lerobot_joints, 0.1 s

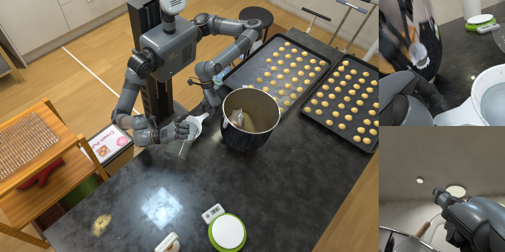R joints 0 38 35 123 114 -41 -21, 532 -329 212, 62 76 -22, 41 -7 91, 0, tips 68 95 79, 25 42 60, 6 42 54, -14 42 48. L joints 100 39 -74 107 -113 73 -78, 452 -148 61, 0 -34 -94, -100 1 0, 14, tips 17 -26 124, 25 -67 125, 6 -44 65, -13 -42 58. Torso joints 533. Camera 902 -769 1111, -37 41 -83, 72 69 2
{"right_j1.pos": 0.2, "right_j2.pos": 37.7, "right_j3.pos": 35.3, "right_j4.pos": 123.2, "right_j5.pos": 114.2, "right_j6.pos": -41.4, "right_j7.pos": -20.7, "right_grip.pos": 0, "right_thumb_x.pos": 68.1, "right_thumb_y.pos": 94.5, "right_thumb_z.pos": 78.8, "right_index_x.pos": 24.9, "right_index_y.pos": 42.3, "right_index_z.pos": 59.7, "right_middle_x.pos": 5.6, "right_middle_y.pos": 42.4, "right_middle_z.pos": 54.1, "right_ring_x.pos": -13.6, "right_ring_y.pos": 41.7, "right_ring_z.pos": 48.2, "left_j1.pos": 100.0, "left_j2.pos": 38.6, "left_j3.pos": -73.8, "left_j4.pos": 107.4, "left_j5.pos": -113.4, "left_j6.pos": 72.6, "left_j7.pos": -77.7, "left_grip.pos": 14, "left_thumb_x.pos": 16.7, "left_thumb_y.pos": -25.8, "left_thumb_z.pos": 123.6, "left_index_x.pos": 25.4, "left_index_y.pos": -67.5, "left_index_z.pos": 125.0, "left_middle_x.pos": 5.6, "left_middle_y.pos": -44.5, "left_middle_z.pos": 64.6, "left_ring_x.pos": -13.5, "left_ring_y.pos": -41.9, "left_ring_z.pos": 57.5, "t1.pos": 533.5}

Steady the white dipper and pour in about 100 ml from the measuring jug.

{"right_j1.pos": 0.1, "right_j2.pos": 38.0, "right_j3.pos": 35.3, "right_j4.pos": 123.3, "right_j5.pos": 114.1, "right_j6.pos": -41.4, "right_j7.pos": -20.5, "right_grip.pos": 0, "right_thumb_x.pos": 67.0, "right_thumb_y.pos": 94.8, "right_thumb_z.pos": 79.4, "right_index_x.pos": 24.8, "right_index_y.pos": 43.0, "right_index_z.pos": 57.5, "right_middle_x.pos": 5.6, "right_middle_y.pos": 45.7, "right_middle_z.pos": 53.5, "right_ring_x.pos": -13.7, "right_ring_y.pos": 44.1, "right_ring_z.pos": 46.1, "left_j1.pos": 100.0, "left_j2.pos": 38.6, "left_j3.pos": -73.8, "left_j4.pos": 107.4, "left_j5.pos": -113.4, "left_j6.pos": 72.6, "left_j7.pos": -77.6, "left_grip.pos": 0, "left_thumb_x.pos": 18.5, "left_thumb_y.pos": -29.1, "left_thumb_z.pos": 122.6, "left_index_x.pos": 25.4, "left_index_y.pos": -63.4, "left_index_z.pos": 123.8, "left_middle_x.pos": 5.6, "left_middle_y.pos": -44.5, "left_middle_z.pos": 67.6, "left_ring_x.pos": -13.5, "left_ring_y.pos": -40.9, "left_ring_z.pos": 60.5, "t1.pos": 533.5}
